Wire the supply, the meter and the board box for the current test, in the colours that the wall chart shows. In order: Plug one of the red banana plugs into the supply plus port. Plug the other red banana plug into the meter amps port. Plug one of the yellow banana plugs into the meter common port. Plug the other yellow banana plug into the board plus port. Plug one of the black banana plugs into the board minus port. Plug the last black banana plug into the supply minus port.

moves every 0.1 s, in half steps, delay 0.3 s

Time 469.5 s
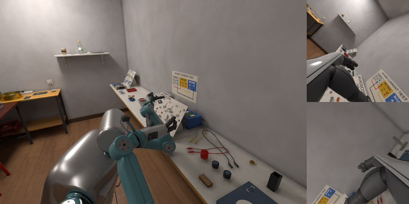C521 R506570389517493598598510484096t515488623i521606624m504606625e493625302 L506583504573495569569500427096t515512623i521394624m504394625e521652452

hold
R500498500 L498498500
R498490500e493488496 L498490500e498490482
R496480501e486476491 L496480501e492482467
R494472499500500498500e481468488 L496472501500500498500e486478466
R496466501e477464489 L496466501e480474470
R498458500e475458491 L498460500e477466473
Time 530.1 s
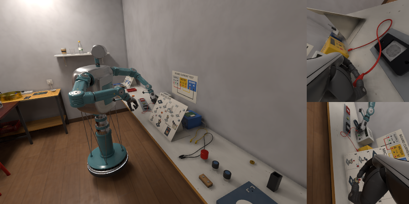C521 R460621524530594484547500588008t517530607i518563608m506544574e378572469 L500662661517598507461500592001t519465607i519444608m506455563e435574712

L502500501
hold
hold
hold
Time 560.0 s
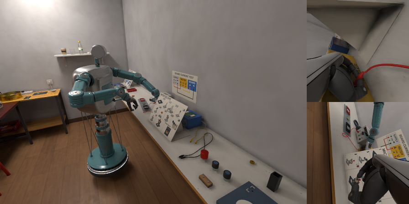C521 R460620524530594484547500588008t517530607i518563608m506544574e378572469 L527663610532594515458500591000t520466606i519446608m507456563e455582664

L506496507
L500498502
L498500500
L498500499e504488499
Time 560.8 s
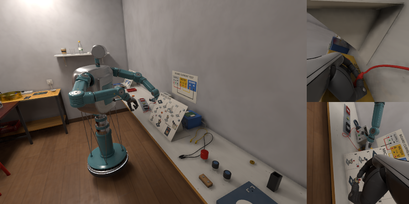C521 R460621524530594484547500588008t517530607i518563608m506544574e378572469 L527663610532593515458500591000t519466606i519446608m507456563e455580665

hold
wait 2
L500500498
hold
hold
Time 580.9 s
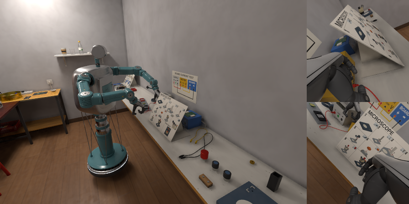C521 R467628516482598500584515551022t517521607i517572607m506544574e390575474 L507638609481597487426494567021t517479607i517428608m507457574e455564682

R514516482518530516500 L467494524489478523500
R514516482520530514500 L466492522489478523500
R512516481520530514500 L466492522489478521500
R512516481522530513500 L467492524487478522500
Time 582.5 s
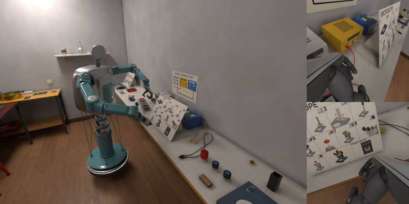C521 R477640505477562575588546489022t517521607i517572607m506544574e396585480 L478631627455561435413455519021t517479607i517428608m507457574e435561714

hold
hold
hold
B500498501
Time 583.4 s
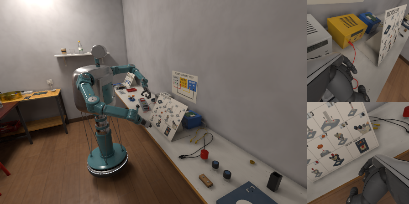C521 R478641503482556581585550485022t517521607i517572607m506544574e397587480 L474630628455555430415450515021t517479607i517428608m507457574e431561716

B510456532
B511450535
B513445539
B514441542
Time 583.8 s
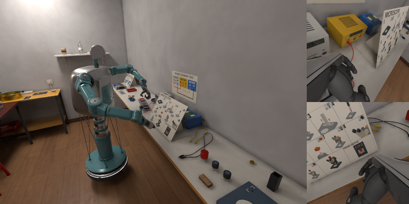C521 R485641498477556580586550490022t517521607i517572607m506544574e405587470 L473630623460555427414450509021t517479607i517428608m507457574e424561707

B515437545
B516435546
B517433548
B517432549
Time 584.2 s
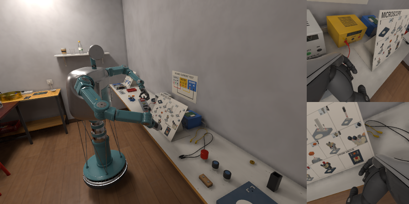C521 R498641490467556576587550501022t517521607i517572607m506544574e422587452 L471630612469555423413450499021t517479607i517428608m507457574e413561690

B517432549
B516433547
B516435546
B515438545
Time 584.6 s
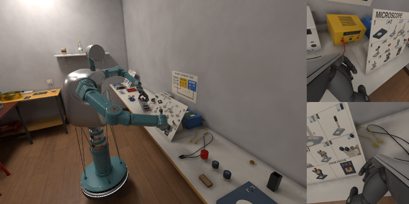C521 R515641481457556571586550513022t517521607i517572607m506544574e445587433 L471630599480555419415450486021t517479607i517428608m507457574e402561668

B514441542
B513445539
B512451535
B510457531
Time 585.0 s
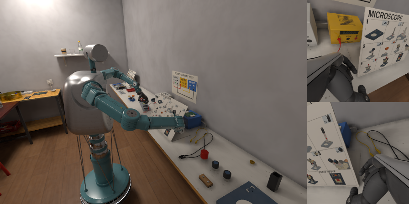C521 R533641476447556564583550526022t517521607i517572607m506544574e471587419 L473630586492555417417450474021t517479607i517428608m507457574e394561644

R500500502498500500500 B508463526
B506470521
B505477516
B503485511
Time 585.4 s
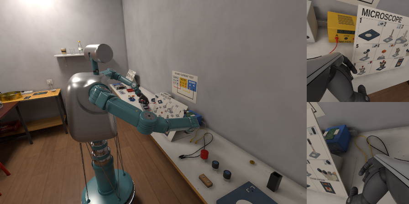C521 R547641473440556558580550534022t517521607i517572607m506544574e492587410 L475630576501555417421450465021t517479607i517428608m507457574e391561625

B502493505
L499500502
hold
hold
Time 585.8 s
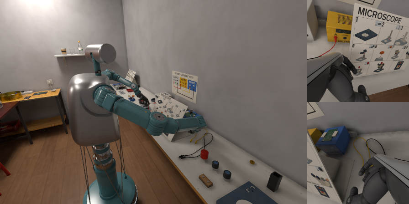C521 R554641473437556554577550538022t517521607i517572607m506544574e502587406 L477630571505556417423450461021t517479607i517428608m507457574e390561616

hold
R494502508 L516500517
R486502520500502500500 L535502537500502500500
R478504530 L555506557
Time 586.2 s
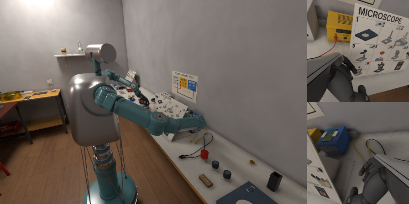C521 R554641473437556554578550538022t517521607i517572607m506544574e502587406 L477630572506555417423450461021t517479607i517428608m507457574e390561616

R473504535500502500500 L566512569500502500500
R472504537502502500500 L565534567500502500500
R475504535 L555554557502502500500
R480504527500502500500 L539556542502502500500
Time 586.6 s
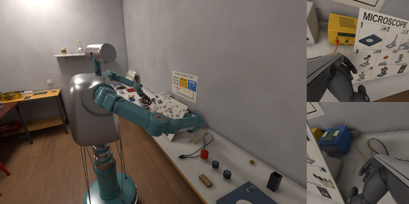C521 R552642476438556554578550537022t517521607i517572607m506544574e502587405 L483630578505555417422450462021t517479607i517428608m507457574e395564616

R486502520500502500500 L525546527
R492500510 L511526512
R497500503 L503510503
hold
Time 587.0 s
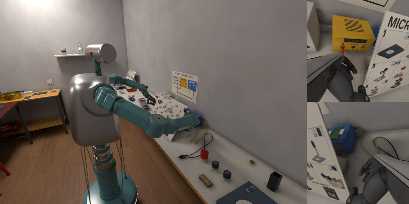C521 R547643484438556555578550537022t517521607i517572607m506544574e501588404 L495639590503555417422450464021t517479607i517428608m507457574e408573612

hold
hold
R494510508t500505500i500495500 L501508485t500495500i500505500e504494499
R485520516 L501516469
R478528522500498502500 L501522459500498500500i501505500
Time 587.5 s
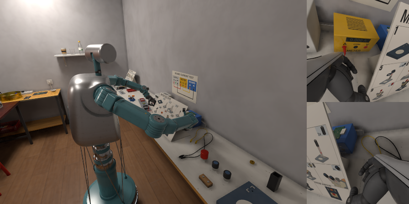C521 R546643485439556556579550536022t517521607i517572607m506544574e501589404 L496643592503556417421450464021t517479607i517428608m507457574e410575610

R476528522i500498500 L500526457
R478524522t500501500 L501524463t500498500
R479518517t500499499i500498499m500500499 L501520469t500502499i500501499
R483516514t501500500i500499500m500499500 L500518473t500498498i500505498m500500498
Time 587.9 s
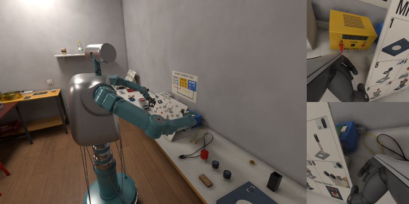C521 R543646488438556556578550537015t517526607i517568607m506544574e500590405 L496645587503556417422450463015t517475607i517432608m507457574e411575610

R484512512t500501500i500498500m500500499 L501516477t500500499i500501500m500499500
R492506508t501504499i501496499m500500498 L501510485t500497499i500502499m500500499
Rt500501500i500500501m500500501 Lt501500501i500497501m500500501
R500502500
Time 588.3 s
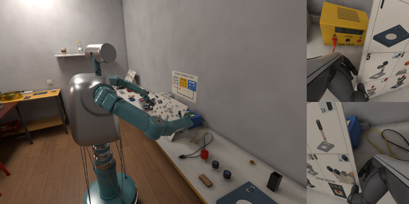C521 R539650491438555555578550537014t517526606i517567607m506543574e500593406 L497650580504556417422450463013t517474606i518435607m507457574e412577609

Ri499502501 Lt500501501
R500500500
hold
Rt500502500i500497500 Lt500497500i500503500
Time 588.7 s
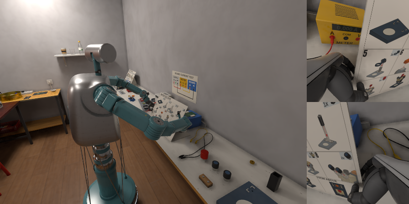C521 R538651492438555556578550537011t517528606i518565607m506543573e499593406 L497651578504556417422450463011t517472606i518435607m507457574e412577609

Rt501505500i501495500 Lt500495500i500505500
Ri501495500 Li500505500
Ri501495500 Li500505500
Rt500502500i501495500 Li500505500
Ri500495500 Lt500499500i500505500
Rt499502500i500495500 Lt501498500i501505500
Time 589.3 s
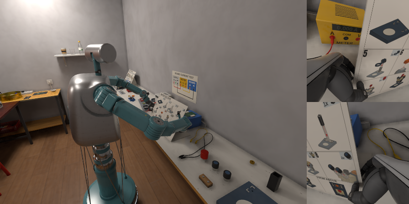C521 R538651492438555556578550537008t518530606i518563608m506543575e499593406 L497651578504556417422450463008t517470606i518437608m507457574e412577609

Rt499503500i500495500 Lt501497500i501505500
Rt500503500i501495500 Lt500496500i501505500
Rt500499499i500499499 Lt500496500i501505500
Rt501502498i501498498m500500498 Lt500501500i500500499
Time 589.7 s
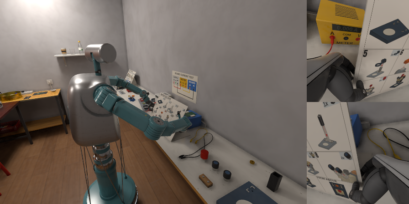C521 R538651492438555556578550537002t518533607i519557608m506543575e499593406 L497651578504556417422450463003t517467606i518442608m507457574e412577609

Rt501505496i501496496m500500497 Lt500499498i500501498m500500499
Rt501507496i501494496m500500497 Lt500496497i500504497m500500497
Rm500500497 Lt501491495i501508496
Rt501507498i501494498m500500497 Lm500500497
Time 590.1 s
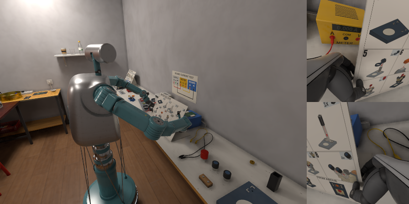C521 R538651492438555556578550537000t517534606i519553608m506543575e499593406 L497651578504556417422450463000t518464607i520448608m507457574e412577609

Rm500500497 Lm500500497
Ri501494497m500500497 Lm500500497
Rt501508496i501493496m500500497 Lm500500497
Ri501492496m500500497 Lm500500497
